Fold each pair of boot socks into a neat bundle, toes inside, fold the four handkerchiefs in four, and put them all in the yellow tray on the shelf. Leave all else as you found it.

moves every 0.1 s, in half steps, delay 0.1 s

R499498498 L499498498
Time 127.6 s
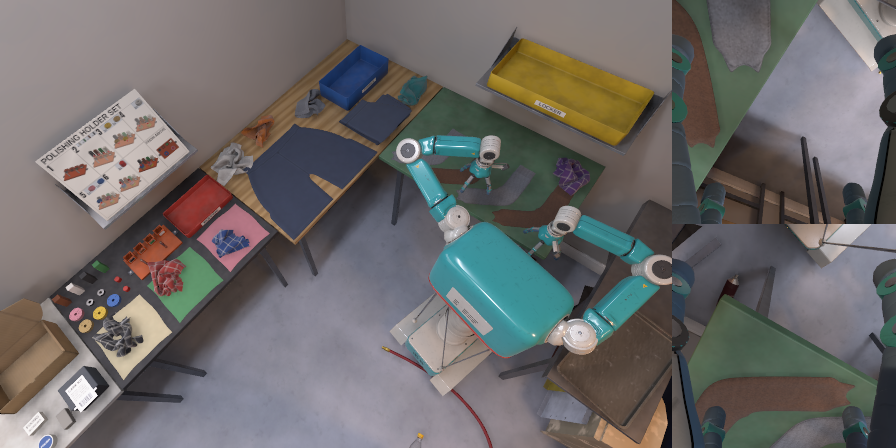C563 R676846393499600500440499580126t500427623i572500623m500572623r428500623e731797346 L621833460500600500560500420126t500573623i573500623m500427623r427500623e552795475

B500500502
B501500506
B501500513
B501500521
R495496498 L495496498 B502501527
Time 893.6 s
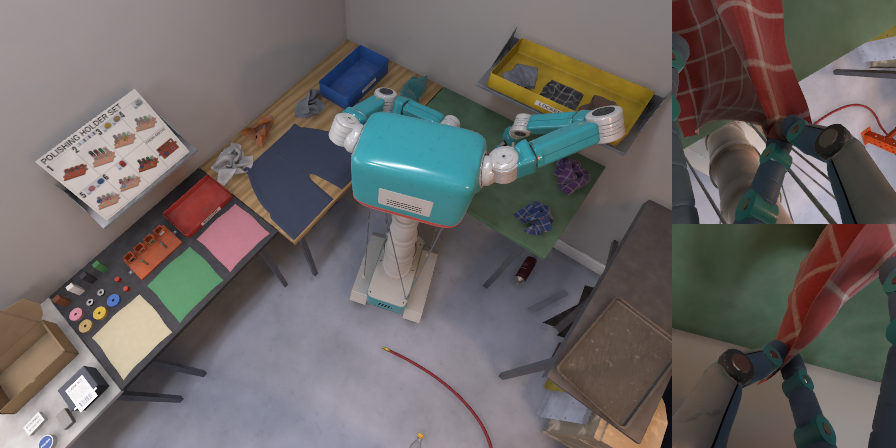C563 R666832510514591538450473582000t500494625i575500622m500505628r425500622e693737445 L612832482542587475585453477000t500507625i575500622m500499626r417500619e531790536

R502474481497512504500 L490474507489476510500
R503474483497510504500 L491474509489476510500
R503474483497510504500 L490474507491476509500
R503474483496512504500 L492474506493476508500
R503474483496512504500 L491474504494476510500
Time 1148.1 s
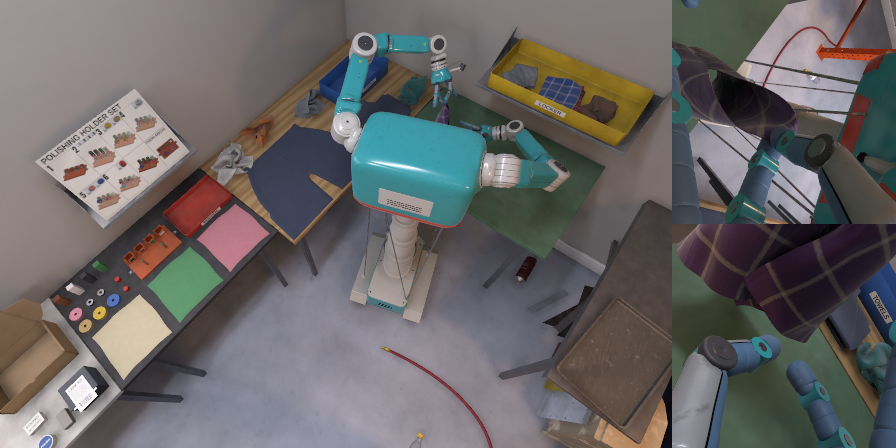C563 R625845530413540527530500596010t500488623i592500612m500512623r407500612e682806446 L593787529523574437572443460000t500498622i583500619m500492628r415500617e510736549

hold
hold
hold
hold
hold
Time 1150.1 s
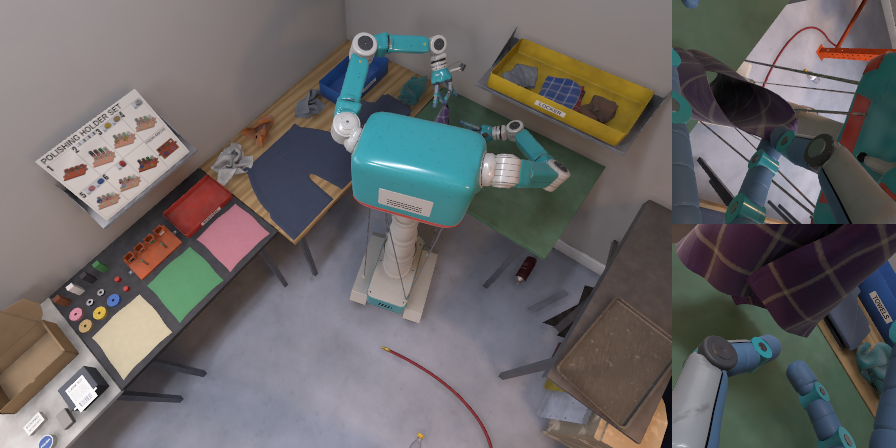C563 R625845530413540527530500596010t500488623i592500612m500512623r407500612e682806446 L593787529523574437572443460000t500498622i583500619m500492628r415500617e510736549

hold
hold
hold
hold
hold
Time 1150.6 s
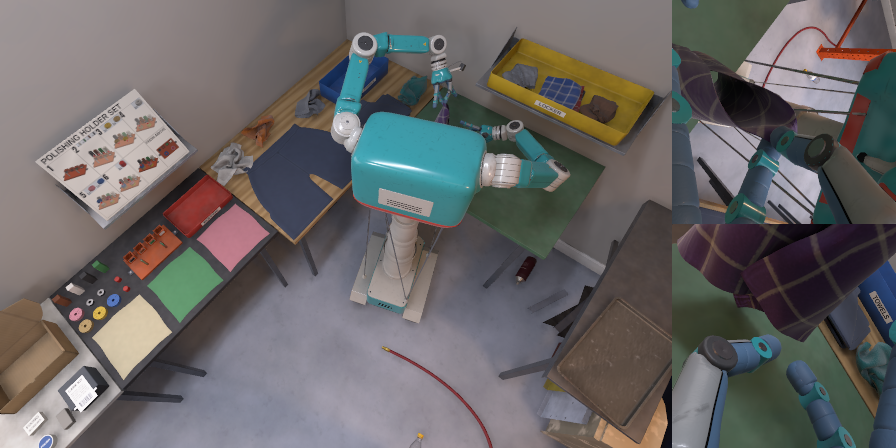C563 R625845530413540527530500596010t500488623i592500612m500512623r407500612e682806446 L593787529523574437572443460000t500498622i583500619m500492628r415500617e510736549

hold
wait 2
R498494496500502500500t500492500m500508501
R497492495500504500500
R496486491500510500500t500494500m500507500
R493480490501514502500m500503500
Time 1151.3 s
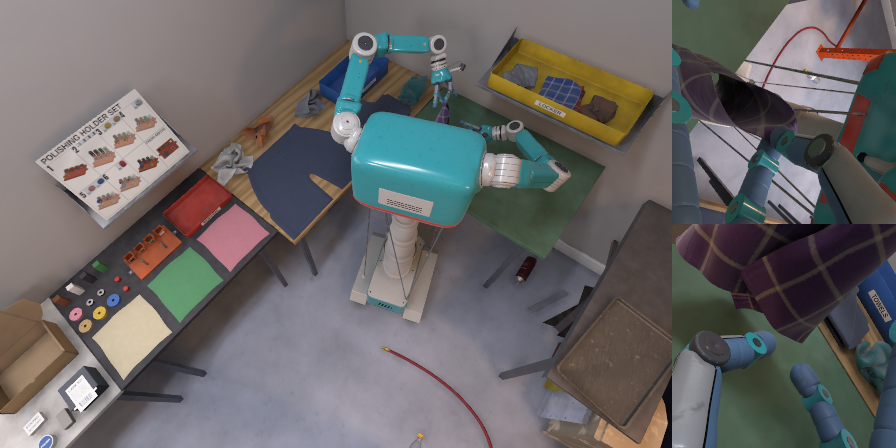C563 R625844530413540528531500595021t500482623i592500612m500517623r407500612e683806445 L593787529523574437572443460000t500498622i583500619m500492628r415500617e510736549

R488476486503520501500
R487472484504524503500
R487470482502526504500e520482461
R485470483502526504500
R484472481502526504500
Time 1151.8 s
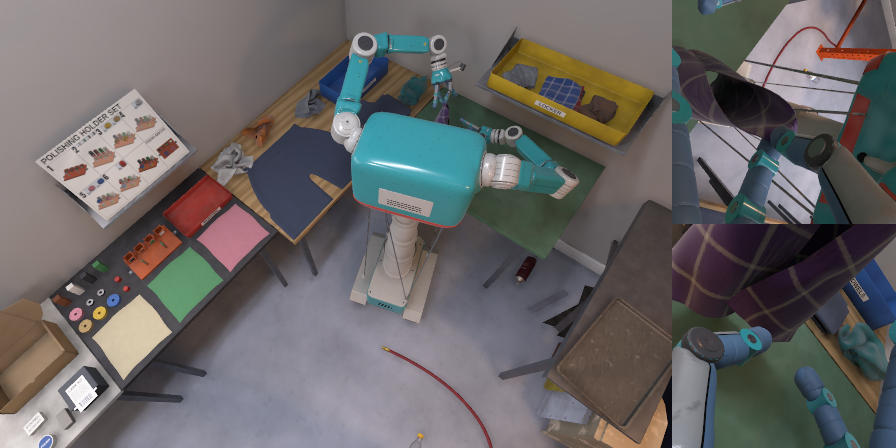C563 R622838527419538545548500588026t500480623i592500612m500519623r407500612e687803435 L593787529523574437572443460000t500498622i583500619m500492628r415500617e511737549

R484472481502526504500
R483474484501524502500
R485476488501520502500
R489484492500516500500e519450515
R488486495500512500500e512462519
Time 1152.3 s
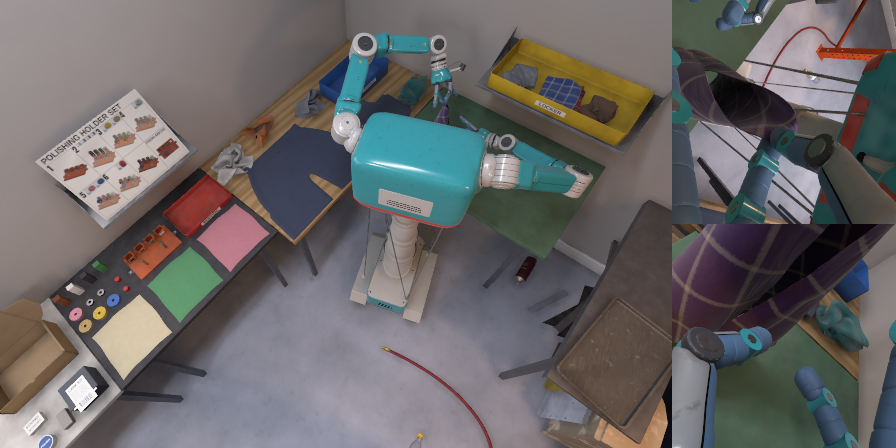C563 R619832523431536562567500575026t500480623i592500612m500519623r407500612e693793431 L593787529523574437572443460000t500498622i583500619m500492628r415500617e510737549

R481484494502506504500e501494506
R479484493502504504500e487538482
R484488495500508500500
R483484497502514499500
R478482500502518499500
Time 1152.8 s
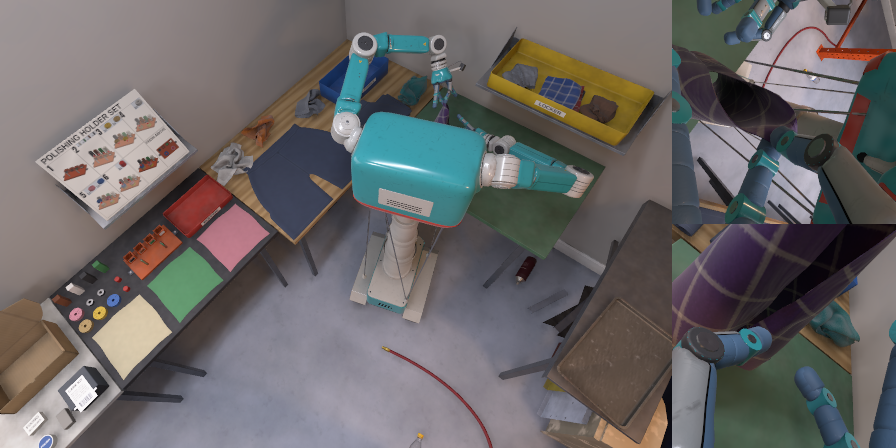C563 R615829522435535568572500569026t500480623i592500612m500519623r407500612e692796429 L593787529523574437572443460000t500498622i583500619m500492628r415500617e510736549

R476482501502518499500
R480484501501514502500
R488488499501510502500
R493492499502506499500
hold
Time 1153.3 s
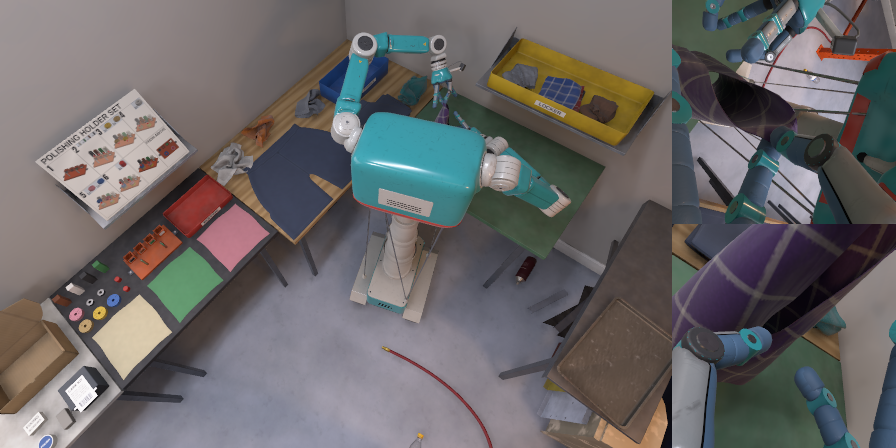C563 R610826523445535576581500559026t500480623i592500612m500519623r407500612e680815422 L593787529523574437572443460000t500498622i583500619m500492628r415500617e511736549

hold
hold
hold
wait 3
R497498499
R496498502
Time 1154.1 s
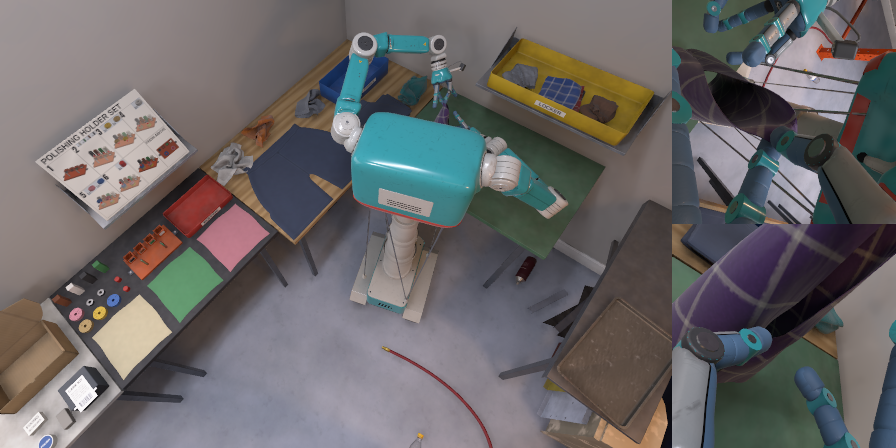C563 R610825523446535577582499558026t500480623i592500612m500519623r407500612e679816422 L593787529523574437572443460000t500498622i583500619m500492628r415500617e510736549

R496498504
R495498507
R492498511
R491496513
R492496515
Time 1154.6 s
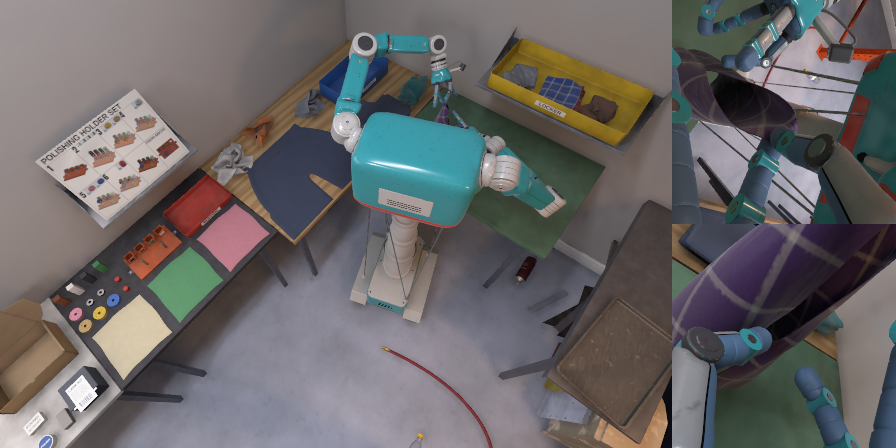C563 R609826524446535577582499558026t500480623i592500612m500519623r407500612e677817424 L593787529523574437572443460000t500498622i583500619m500492628r415500617e510736549

R492498515499502503500
R494498514
R495498516
R496498515
R496498515
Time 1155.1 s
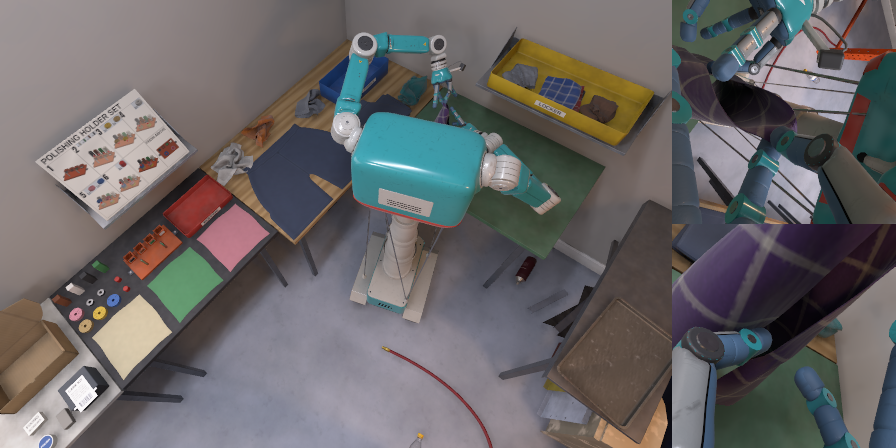C563 R607825529446534577582501557026t500480623i592500612m500519623r407500612e675819429 L593787529523574437572443460000t500498622i583500619m500492628r415500617e510736549

R497498517
R498500519500498500500
R500500518502496499500
R502502517
R503504514500496500500
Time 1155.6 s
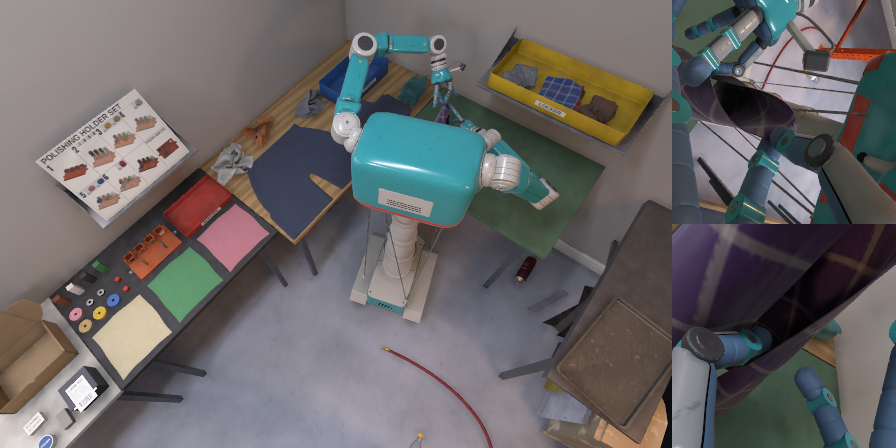C563 R606826534445534576581500558026t500480623i592500612m500519623r407500612e675818434 L593787529523574437572443460000t500498622i583500619m500492628r415500617e510736549

R504506512
R504506507500498500500
R504508503500498500500
R503510501500496500500
R504512500
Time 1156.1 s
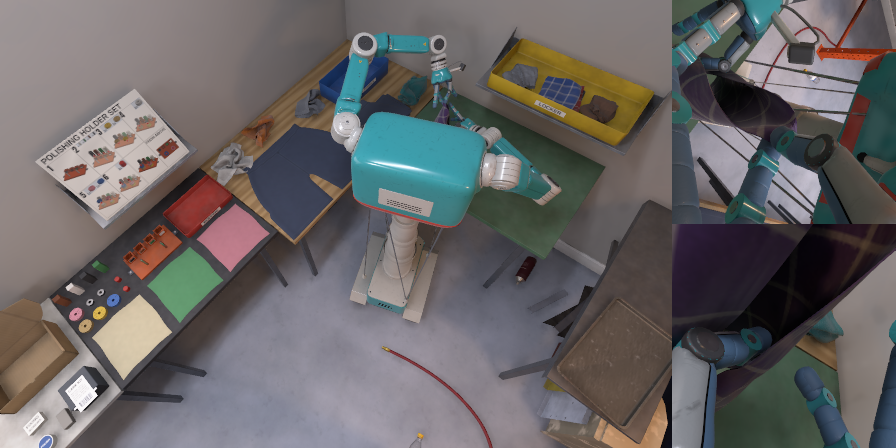C563 R607828537443534575580500560026t500480623i592500612m500519623r407500612e677816437 L593787529523574437572443460000t500498622i583500619m500492628r415500617e510736549

R505514497500498500500
R504516496500498500500
R504514496500498500500
R504512496
R503508496
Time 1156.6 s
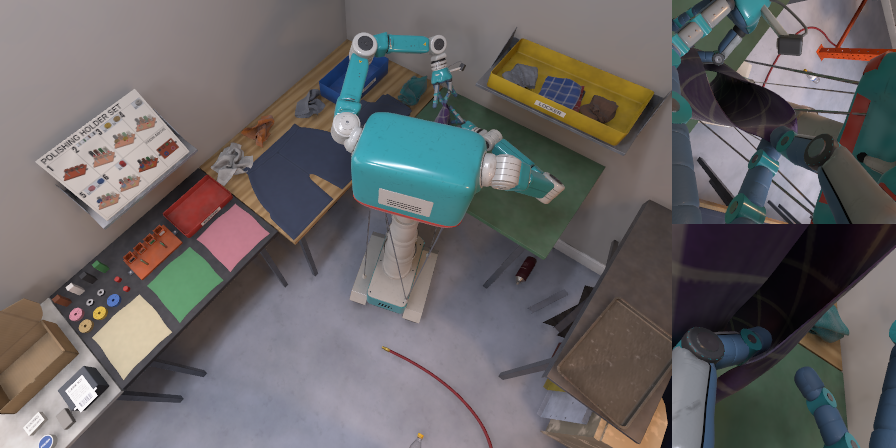C563 R609832537441534574578500562026t500480623i592500612m500519623r407500612e679814437 L593787529523574437572443460000t500498622i583500619m500492628r415500617e510736549

R501504497
hold
hold
hold
R501498497500498500500
R501500497
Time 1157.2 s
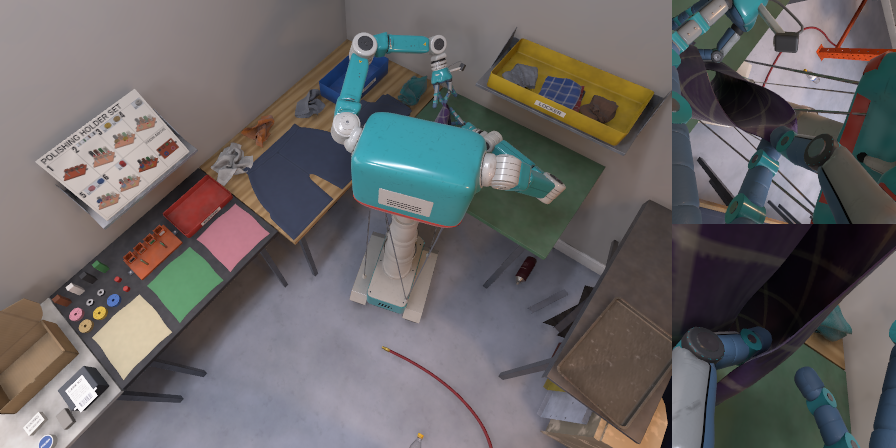C563 R609834537441534573578500562026t500480623i592500612m500519623r407500612e679814437 L593787529523574437572443460000t500498622i583500619m500492628r415500617e510736549

R501504497
R501506497
R503508496500498500500
R503510496500496500500
R503514496500496500500
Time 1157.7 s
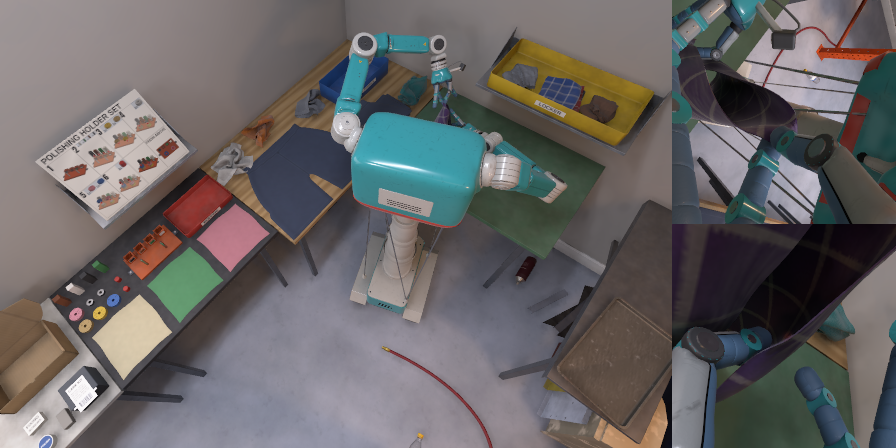C563 R610836536440534573577501563026t500480623i592500612m500519623r407500612e681812437 L593787529523574437572443460000t500498622i583500619m500492628r415500617e510736549

R503514496500496500500
R504512496
R504514496501498497500
R502514495502496499500
R503512496500496500500
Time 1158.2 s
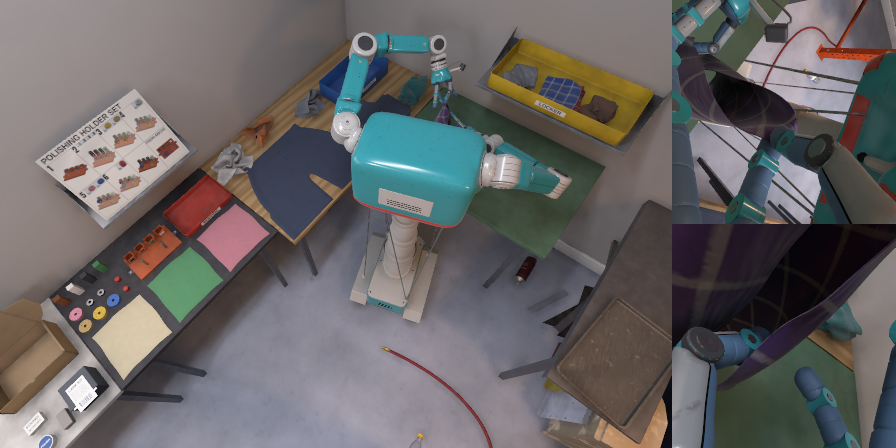C563 R611840536438534571575500566026t500480623i592500612m500519623r407500612e683808439 L593787529523574437572443460000t500498622i583500619m500492628r415500617e510736549

R504514496
R504514496500498500500
R503510496500496500500
R503506496
R503504496
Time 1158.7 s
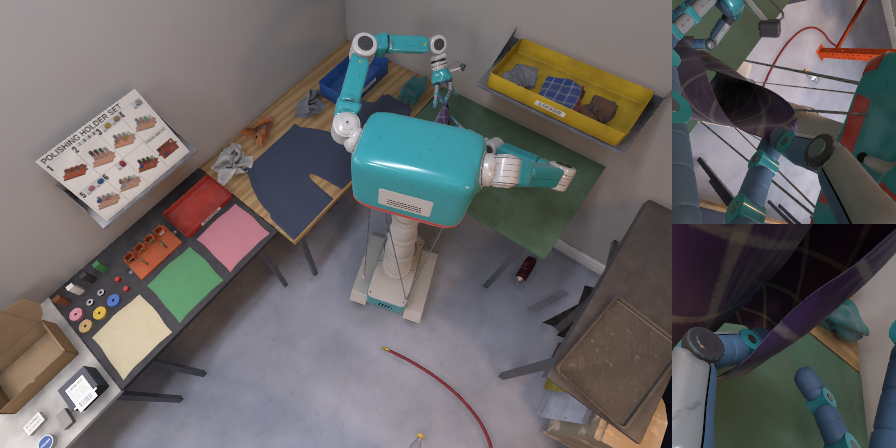C563 R611844535436534569573500568026t500480623i592500612m500519623r407500612e686801443 L593787529523574437572443460000t500498622i583500619m500492628r415500617e510736549

R501502497
R499500498
hold
hold
hold
R499498498
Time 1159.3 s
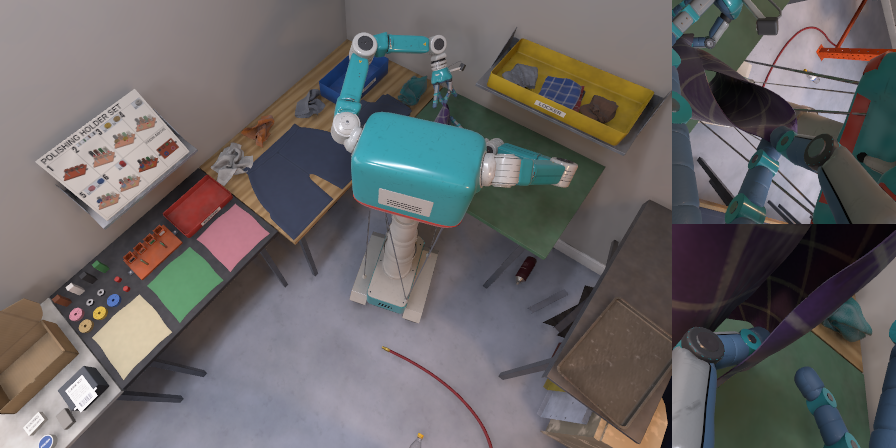C563 R612845535436534569573500568026t500480623i592500612m500519623r407500612e687800445 L593787529523574437572443460000t500498622i583500619m500492628r415500617e510736549

R501502497500498500500
R500506496
R503510496500496500500
R504512494
R505510497500498500500
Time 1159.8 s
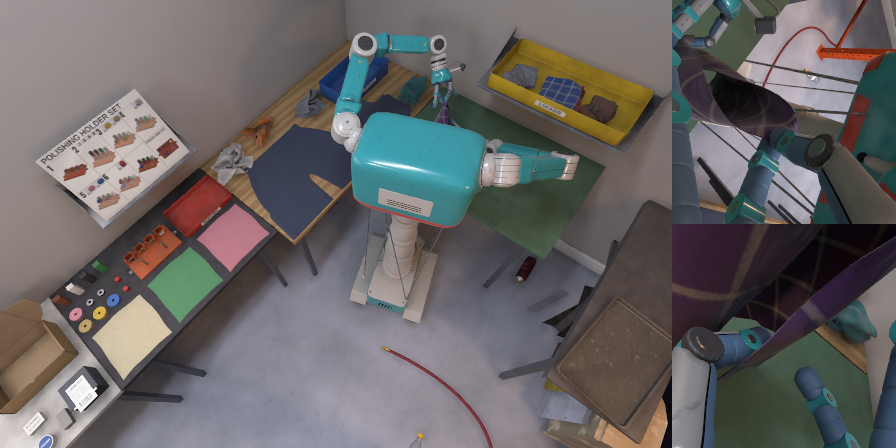C563 R612847534435534567572500570026t500480623i592500612m500519623r407500612e688795449 L593787529523574437572443460000t500498622i583500619m500492628r415500617e510736549

R502508495500498500500
R501502497
hold
R499498498
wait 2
R498498496t500505500m500496500
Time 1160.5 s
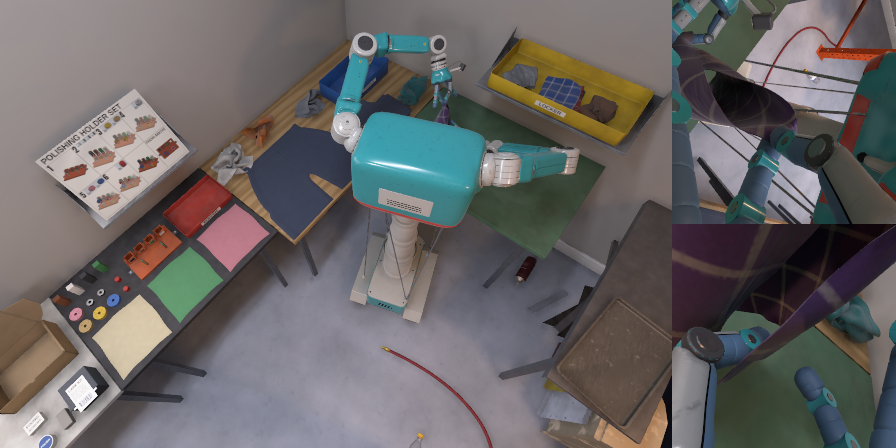C563 R613849534434534567571500571026t500480623i592500612m500519623r407500612e688792452 L593787529523574437572443460000t500498622i583500619m500492628r415500617e510736549

Rm500495500
R496498496t500506500m500495500
R496498496t500505500m500494500
R497500495t500505500m500494500
R497500495500498500500t500505500m500494500
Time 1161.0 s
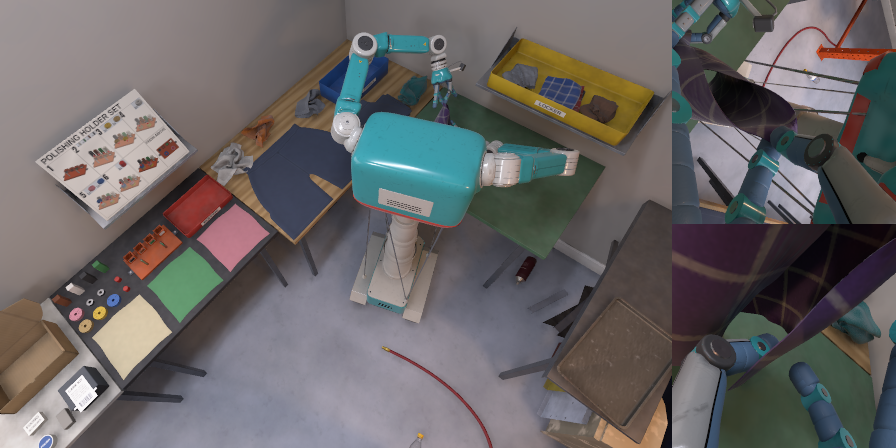C563 R612850533434534567571500571012t500488623i592500612m500513624r407500612e688793451 L593787529523574437572443460000t500498622i583500619m500492628r415500617e510736549

Rt500505500m500494500
R498498496t500505500m500494500
R497498495t500506500m500494500
R497498495t500506499m500492501
Rt500507499m500491500
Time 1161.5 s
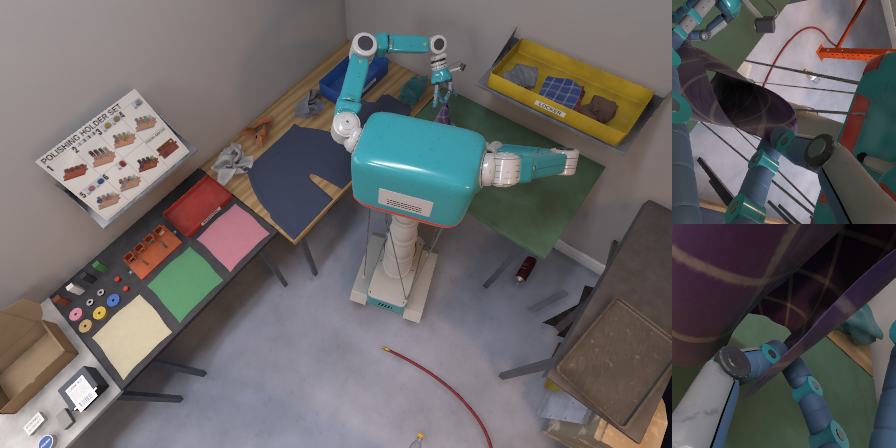C563 R612850533433534566570500571000t500494624i592500612m500507625r407500612e688793452 L593787529523574437572443460000t500498622i583500619m500492628r415500617e510736549

Rt500506497m500489496
Rt500512493i502500498m500478489r499500499
Rt500519488i499500501m500468481r501500501
Rt500520487i496500503m500467479r504500503
Ri496500503r505500503
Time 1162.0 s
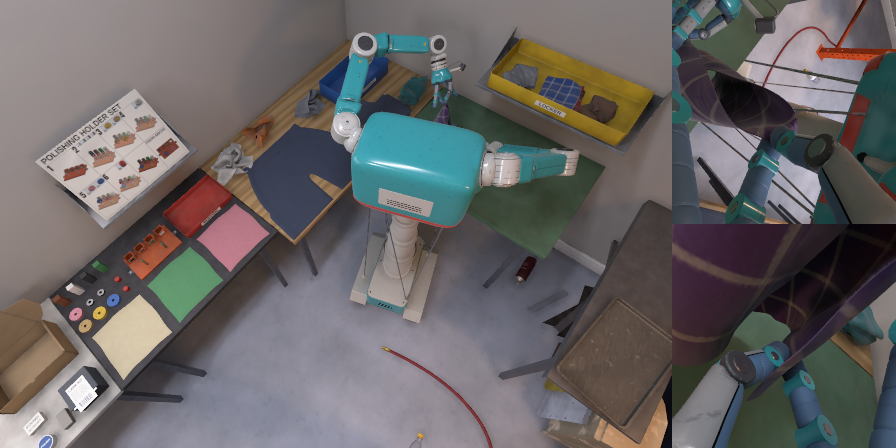C563 R612850532433534566570500571000t500495625i591500613m500505627r409500613e688793451 L593787529523574437572443460000t500498622i583500619m500492628r415500617e510736549

Ri496500503r505500503
R499498498i495500503r506500504
Rr506500503
Rr506500503
Ri496500502r506500503
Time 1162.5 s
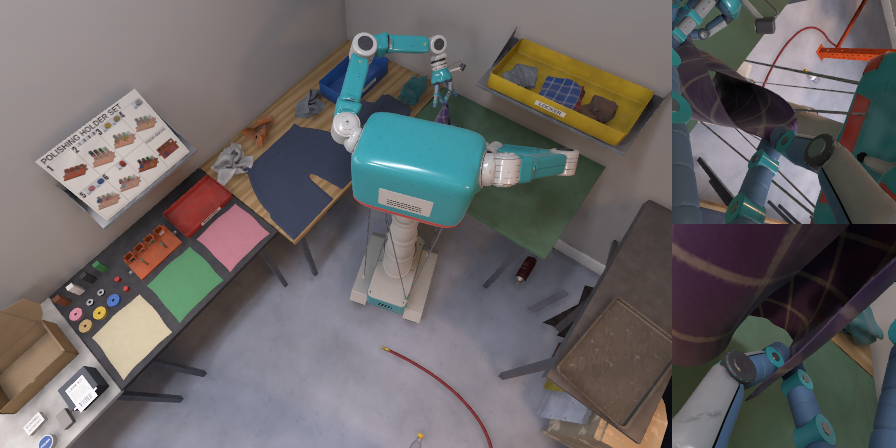C563 R612850533433534566570500571000t500496624i584500618m500504627r418500619e688793451 L593787529523574437572443460000t500498622i583500619m500492628r415500617e510736549

Ri495500503r505500503
Ri495500503r505500502
Ri496500502
Ri498500501
hold
Ri499500500
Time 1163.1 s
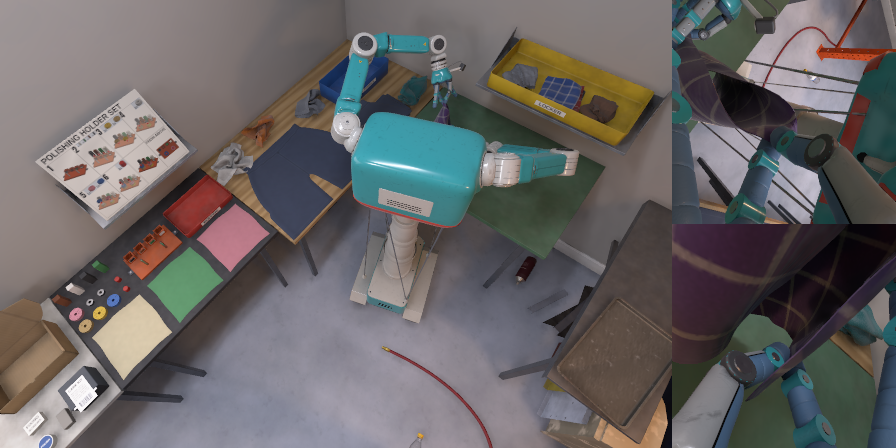C563 R612850533433534566570500571000t500496624i578500621m500504627r425500622e688793451 L593787529523574437572443460000t500498622i583500619m500492628r415500617e510736549

R499496498499500498500 L498498496
R497496499497502499500i499500500
R498496501497502499500i499500501 L496498497
L496498497
R500494500499500498500 L496498496
R498494501498500496500 L496498496503500501500
